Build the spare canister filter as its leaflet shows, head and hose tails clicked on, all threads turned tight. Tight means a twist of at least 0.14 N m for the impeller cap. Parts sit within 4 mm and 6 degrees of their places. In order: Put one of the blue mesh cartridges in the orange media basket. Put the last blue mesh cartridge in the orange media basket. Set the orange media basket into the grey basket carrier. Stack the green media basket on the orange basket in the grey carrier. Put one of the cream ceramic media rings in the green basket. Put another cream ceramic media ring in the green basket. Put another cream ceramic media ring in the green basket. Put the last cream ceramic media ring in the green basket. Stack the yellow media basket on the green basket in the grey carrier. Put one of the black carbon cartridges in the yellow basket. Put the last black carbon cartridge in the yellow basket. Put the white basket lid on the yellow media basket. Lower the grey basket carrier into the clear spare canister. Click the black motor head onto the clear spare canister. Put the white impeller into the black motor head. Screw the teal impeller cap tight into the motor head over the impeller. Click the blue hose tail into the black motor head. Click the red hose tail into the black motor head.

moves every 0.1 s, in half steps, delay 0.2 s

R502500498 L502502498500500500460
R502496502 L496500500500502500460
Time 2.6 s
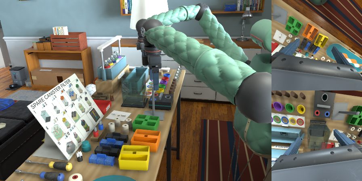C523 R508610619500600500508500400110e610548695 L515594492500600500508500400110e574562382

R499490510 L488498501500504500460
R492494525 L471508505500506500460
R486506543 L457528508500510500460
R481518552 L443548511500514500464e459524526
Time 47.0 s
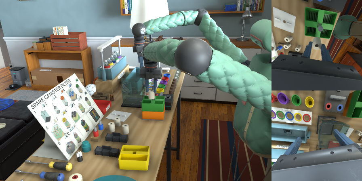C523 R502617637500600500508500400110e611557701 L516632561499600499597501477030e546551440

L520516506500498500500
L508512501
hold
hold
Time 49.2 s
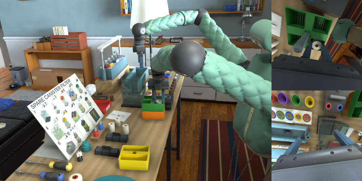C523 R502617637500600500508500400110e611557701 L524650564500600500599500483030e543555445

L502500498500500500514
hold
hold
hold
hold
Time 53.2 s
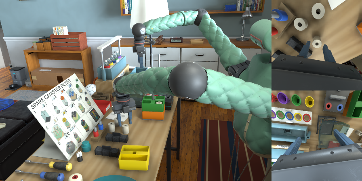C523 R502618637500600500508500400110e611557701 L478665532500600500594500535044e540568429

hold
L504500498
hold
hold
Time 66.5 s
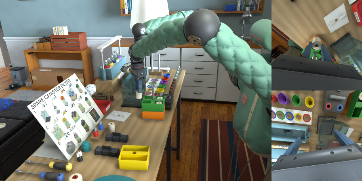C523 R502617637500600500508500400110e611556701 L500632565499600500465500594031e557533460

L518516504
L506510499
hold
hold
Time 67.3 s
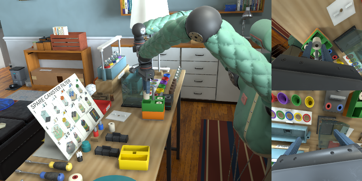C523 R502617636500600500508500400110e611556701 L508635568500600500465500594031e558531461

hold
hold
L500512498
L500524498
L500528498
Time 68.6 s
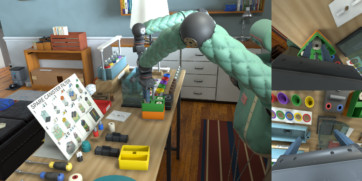C523 R502617637500600500508500400110e611556701 L508648568500600500465500594031e554536464

hold
hold
L502502498500500502513
hold
hold
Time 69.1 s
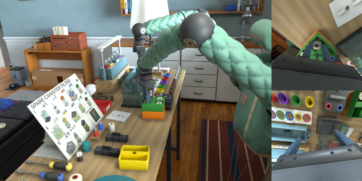C523 R502617637500600500508500400110e611556701 L507649568500600500465500594031e554537464

hold
hold
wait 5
L500484496
L493470491
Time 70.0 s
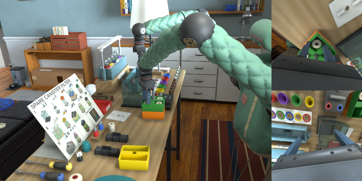C523 R502617637500600500508500400110e611556701 L507650568499600499465500594044e554536465

L474464479
L453470467e490514483
L432482455e482526480
L421494448e474536479
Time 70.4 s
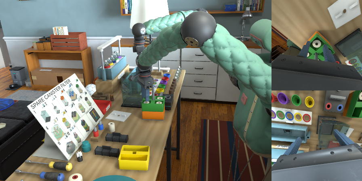C523 R502617637500600500508500400110e611556701 L505644566499600499465500594044e555536462

L417506446500500498500e467542483
L415512446
L417520446
L421526448
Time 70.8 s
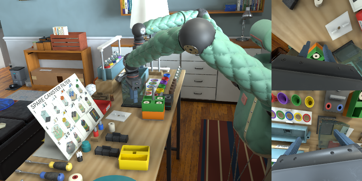C523 R502617636500600500508500400110e611556701 L488642556500600500465500594044e551541455

L426532451
L434536456
L451536467
L470534477
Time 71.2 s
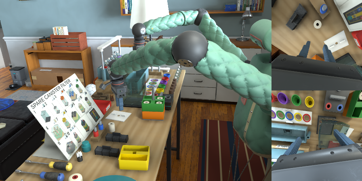C523 R502617637500600500508500400110e611557701 L470648545501600500465500594044e545550451

L485528487
L496520496
L500510498
hold
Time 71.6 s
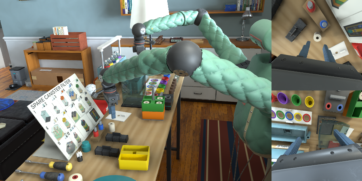C523 R502617636500600500508500400110e612557701 L461655539500600500465500594044e541556450

hold
hold
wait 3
L498516498e488516517
L494532495
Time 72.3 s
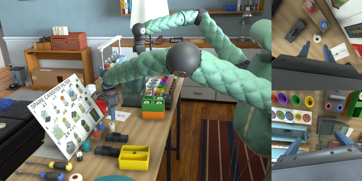C523 R502617636500600500508500400110e611557701 L461656539500600500465500594044e541557450

L494540495
L496540496
L500532496
L502518496
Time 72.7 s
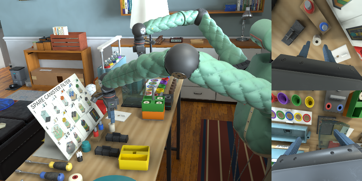C523 R502617637500600500508500400110e611557701 L460662539500600500465500594044e539559451

L504508498
hold
hold
hold
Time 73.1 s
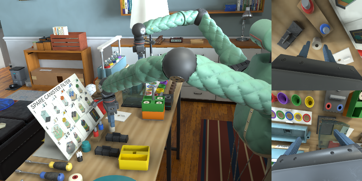C523 R502617636500600500508500400110e611557701 L459667539500600500465500594044e538561451

hold
L502500498502500500484
hold
hold
hold
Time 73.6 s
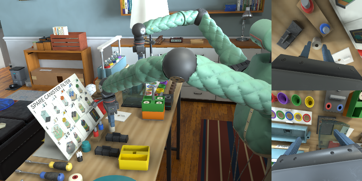C523 R502617637500600500508500400110e611556701 L459667539500600500465500594032e538562451

L502490498
L502472498500500500496
L502450498
L504432498
L512424505500502500500
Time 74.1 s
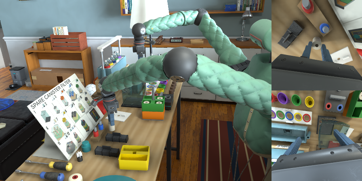C523 R502617637500600500508500400110e611557701 L459664539500600500465500594032e539561451

L526422519500508500500e514472517
L545430534500514500500
L562438550500520500500
L573452557500524500500
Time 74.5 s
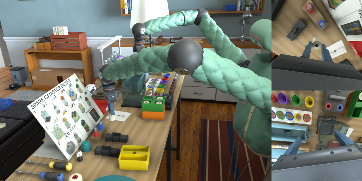C523 R502617636500600500508500400110e612557701 L462649541500600501468499595032e543553450

L577460559500524500500
L579468562500526500500
L578474564500526500500
L582482566500526500500e506488545
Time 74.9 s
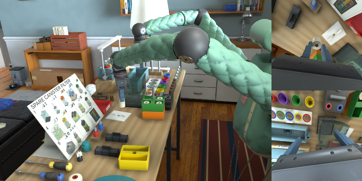C523 R502617637500600500508500400110e611557701 L477637554500600500484500599032e548545453

L582486566500524500500
L582490566500522500500
L577498561500520498500
L566504550500516498500
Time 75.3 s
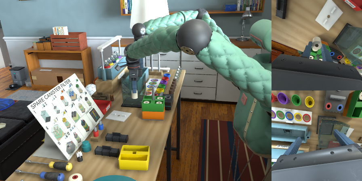C523 R502617637500600500508500400110e611557701 L494632568499600500504500600032e551540460

L552510541502510500500
L538514528502506500500
L521516514
L510512503
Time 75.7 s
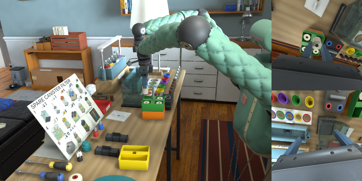C523 R502617637500600500508500400110e611556700 L508633581500600500516500599032e552539467

L506506499
hold
L502500498
hold
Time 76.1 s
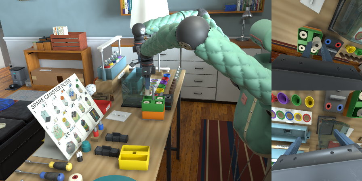C523 R502617636500600500508500400110e611556700 L511635583500600500517500599032e551539469

hold
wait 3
L502512496
L502524496
L502528498
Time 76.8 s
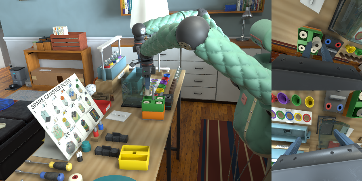C523 R502617637500600500508500400110e611556701 L511635583500600500517500599032e551539469

L502528498
L502530498e488516519
L502532498
L502532498
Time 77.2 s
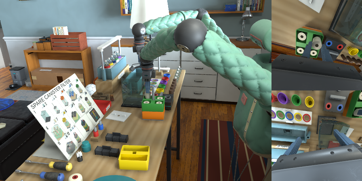C523 R502617637500600500508500400110e611556701 L510642583500600500517500599032e550542470

L502530498
L502522498
L502514498
L502508498
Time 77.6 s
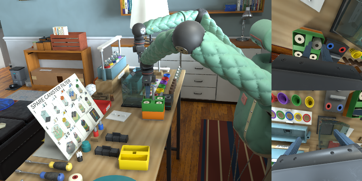C523 R502617637500600500508500400110e611556701 L510648583500600500517500599032e548544471

hold
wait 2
L502500498500500500512
hold
hold
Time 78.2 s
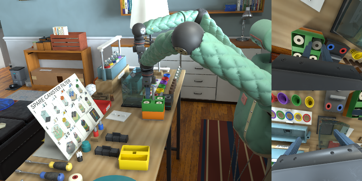C523 R502617637500600500508500400110e611556701 L510650583500600500517500599032e548544472

hold
hold
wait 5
L503486492
L500474484
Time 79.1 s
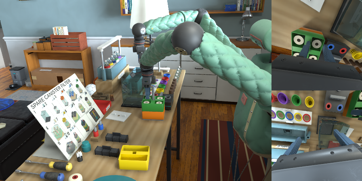C523 R502617637500600500508500400110e611556701 L510650583500600500517500599044e548544472

L494470461500500498500
L488474439498500496500
L480480416499498494500
L475488405499498492500
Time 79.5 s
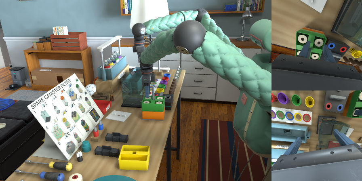C523 R502617637500600500508500400110e611556700 L510645579501600500517500599044e549543467

L473494401499500492500e496516431
L475498399499500492500e498516434
L477500399499498492500e498518434
L477502401499498492500
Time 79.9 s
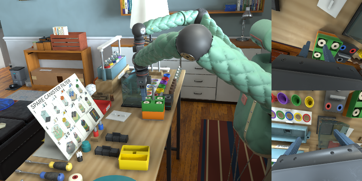C523 R502617636500600500508500400110e611556700 L504642560506600499516500599044e549544451

L475504399497498494500
L475506399497498494500
L475506399499500492500
L475508401499500492500e503526446
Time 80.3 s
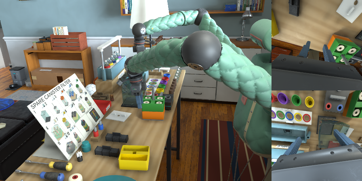C523 R502617637500600500508500400110e611557701 L498642538512599498515500599044e551547434

L475512401499498494500e507522452
L475512403499498494500
L475514401499498494500
L475516401499500494500
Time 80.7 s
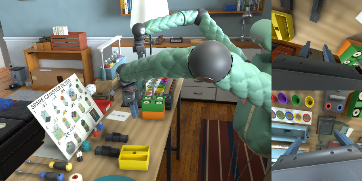C523 R502617636500600500508500400110e611557701 L492644516517598498514500599044e554551419

L477518403499500494500e504528462
L477520403499498494500e503526466
L478522410498498496500e501528468
L479526420498500498500e495546463
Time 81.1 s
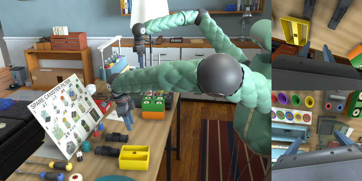C523 R502617636500600500508500400110e611557701 L487647495523597497513500599044e557557407

L484526436e489558465
L489526451500500498500e490548475
L495522471
L499518486
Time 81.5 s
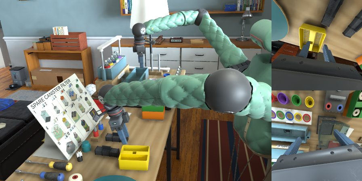C523 R502617637500600500508500400110e612557701 L482653477525597497513500599044e559565396

hold
hold
hold
hold
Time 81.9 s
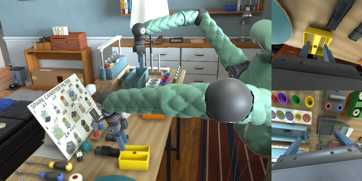C523 R502617637500600500508500400110e612557701 L481656474526597497513500599044e559568394

hold
L502502498
hold
hold
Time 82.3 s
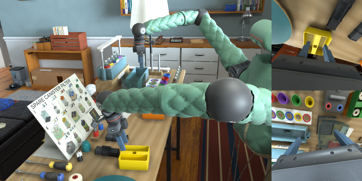C523 R502617636500600500508500400110e611557701 L481656474526597497513500599044e559568394

L502518498500500500487
L502536498
L502544498
L502540498
L502532498
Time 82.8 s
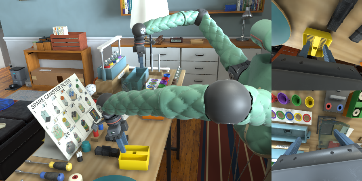C523 R502617637500600500508500400110e612557701 L481660474526597497513500599042e558570394

L502522498
L502510498
hold
hold
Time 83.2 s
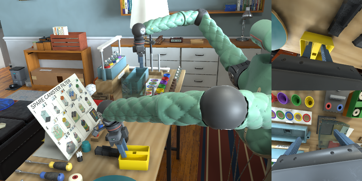C523 R502617636500600500508500400110e612557701 L481667474526597497513500599031e556573394

hold
hold
L502502498500500500481
hold
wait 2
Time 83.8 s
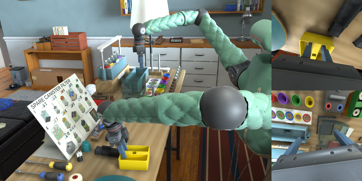C523 R502617636500600500508500400110e612557701 L481667474526597497513500599027e556574394

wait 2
L502490498
L502474498
L504452498e501480510
L504430498e507468513
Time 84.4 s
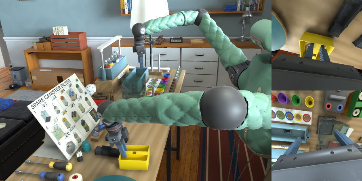C523 R502617636500600500508500400110e612557701 L481666474526597497513500599021e556573394

L505416509
L510414527
L514418545
L518428562500502500500
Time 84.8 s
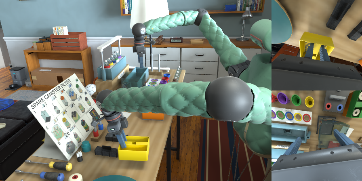C523 R502617636500600500508500400110e612557701 L481653474526597497513500599021e559567394

L523436574e485466553
L526442583e482466561
L526448585e480472560
L526454585500502500500e478478562
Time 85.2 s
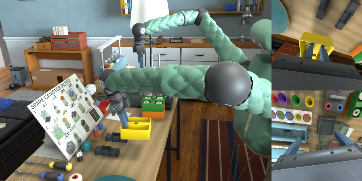C523 R502617637500600500508500400110e611557701 L484636488526597497513500599021e559558402

L526456587e478478566
L528460589e477480570
L529462593e479482574
L529464595500502500500e479484576
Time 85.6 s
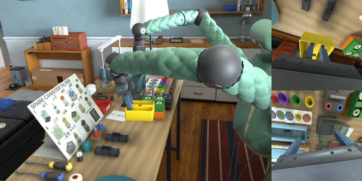C523 R502617637500600500508500400110e611557701 L489625507525597496514500599021e557551413

L527468593e479486576
L527470593502502500500e479488578
L529474593e480490581
L529478593e480492584
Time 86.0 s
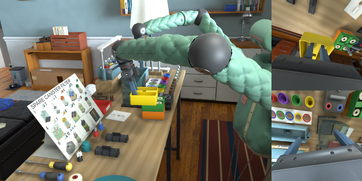C523 R502617637500600500508500400110e611557701 L495617528525597495515501599021e554546428

L529480595500502498500e480496588
L529482595e482500589
L529488593e484502589
L528494589
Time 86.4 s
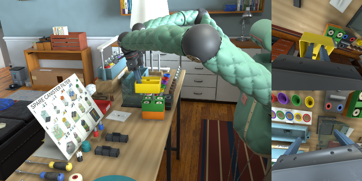C523 R502617637500600500508500400110e611557701 L501612550526597495516500599021e552542444

L525500577
L519510558
L513516535
L508518517
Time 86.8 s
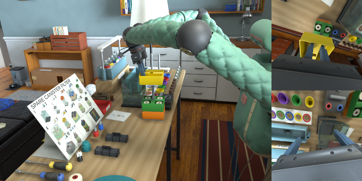C523 R502617637500600500508500400110e611556701 L506611570526596495517500599021e550541460

L506512505
hold
hold
L502500498
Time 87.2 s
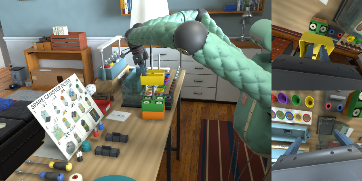C523 R502617636500600500508500400110e611556700 L508614575526596496517500599021e549543464

hold
hold
hold
hold
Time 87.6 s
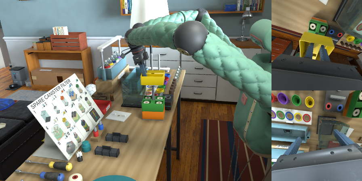C523 R502617637500600500508500400110e611556701 L508614576526596496517500599021e549543464

hold
L502514498500502500500
L502530498
L502534498
L500532496
L502538496e489518515
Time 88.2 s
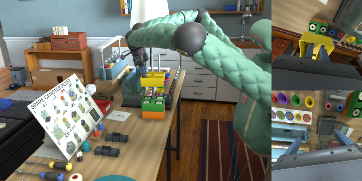C523 R502617637500600500508500400110e611556701 L508617576526596495518500598021e548544464

L502546496
L504556498
L502566498
L500560498
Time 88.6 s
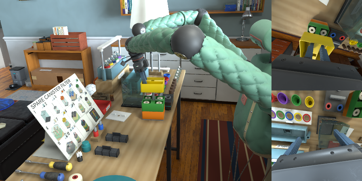C523 R502617636500600500508500400110e611557701 L507626575526596495518500598021e546547465

L502546498
L504530496
L504516496
L502506498
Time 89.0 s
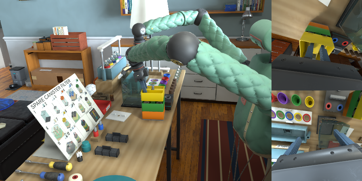C523 R502617637500600500508500400110e611557701 L507638575526596495518500598021e543552465

L502502498
hold
hold
L502500498500500502510
